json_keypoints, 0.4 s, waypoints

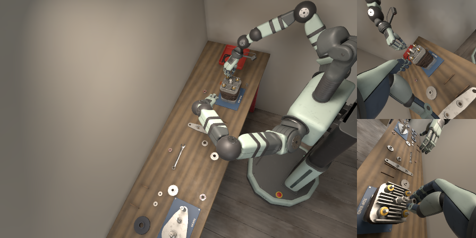R 519 -33 229, 0 0 -100, 26 97 0, 6, tips 13 28 104, 17 48 106, 4 44 105, -11 41 102. L 460 221 249, 1 -1 -100, -25 97 -1, 81, tips 12 29 92, 18 -108 92, 3 -108 93, -11 -109 90. Base. Camera 33 679 1393, 41 -24 -88, -75 -64 -18
{"right": {"points": [519.2, -33.3, 349.3, 515.4, -45.8, 229.3, 522.0, -20.8, 229.3], "thumb": [13.1, 27.9, 104.0], "index": [17.2, 48.3, 105.6], "middle": [3.6, 44.3, 105.0], "ring": [-10.6, 40.7, 102.3]}, "left": {"points": [459.5, 222.1, 369.0, 447.7, 270.1, 248.6, 472.9, 172.7, 249.4], "thumb": [12.5, 28.8, 91.5], "index": [18.0, -107.6, 91.9], "middle": [3.3, -108.0, 93.0], "ring": [-10.7, -108.6, 89.8]}, "base": [0.0, 0.0, 0.000]}

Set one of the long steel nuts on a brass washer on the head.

{"right": {"points": [475.7, -0.2, 342.6, 472.6, -10.1, 222.7, 476.1, 9.6, 222.6], "thumb": [13.9, 37.2, 101.0], "index": [16.7, 39.7, 102.5], "middle": [3.8, 41.5, 103.8], "ring": [-10.5, 41.0, 102.3]}, "left": {"points": [459.3, 222.4, 369.0, 447.5, 270.4, 248.7, 472.7, 173.0, 249.4], "thumb": [12.6, 28.0, 92.4], "index": [18.1, -107.4, 92.0], "middle": [3.4, -108.0, 93.0], "ring": [-10.7, -108.8, 89.7]}}
